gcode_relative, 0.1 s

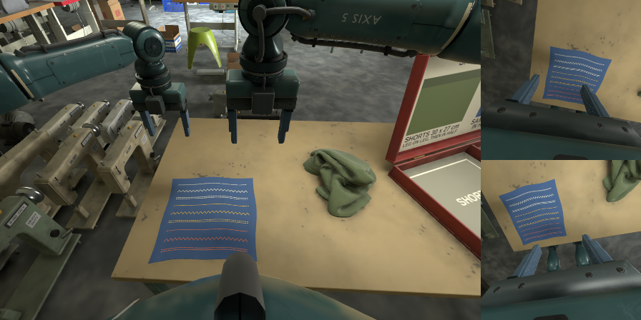R 442 -35 322, 0 0 -100, 0 -100 0, 80. L 559 181 245, 0 0 -100, -2 -100 0, 80. Base. Head 0 45. Camera 111 0 587, 71 0 -71, 0 -100 0

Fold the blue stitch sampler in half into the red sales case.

T1 G91 G1 X-8.0 Y12.9 Z-13.1 A0.0 B0.0 C-0.3 S70.6
T2 G91 G1 X1.8 Y-8.3 Z-5.6 A0.0 B0.0 C-0.2 S70.6
